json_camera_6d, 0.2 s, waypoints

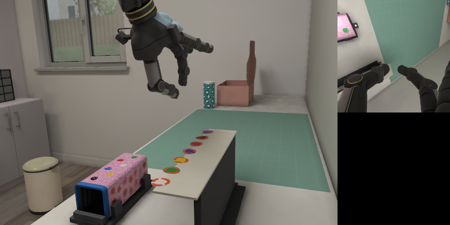R 20 -68 669, 39 69 62, 50 -72 49, 18, tips 0 -22 176, 30 123 159, 0 19 178, -30 123 159. Camera 341, -4 -98 -22
{"arm": {"position": [0.020, -0.068, 0.669], "rotation": [-0.776, -0.116, 0.619, 0.496, -0.719, 0.487], "gripper": 0.018, "thumb": [0.000, -0.022, 0.176], "index": [0.030, 0.123, 0.159], "middle": [0.000, 0.019, 0.178], "ring": [-0.030, 0.123, 0.159]}}

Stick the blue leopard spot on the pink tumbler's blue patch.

{"arm": {"position": [0.018, -0.062, 0.675], "rotation": [-0.664, -0.135, 0.735, 0.562, -0.739, 0.373], "gripper": 0.019, "thumb": [0.000, -0.022, 0.176], "index": [0.030, 0.125, 0.157], "middle": [0.000, 0.020, 0.178], "ring": [-0.030, 0.125, 0.157]}}
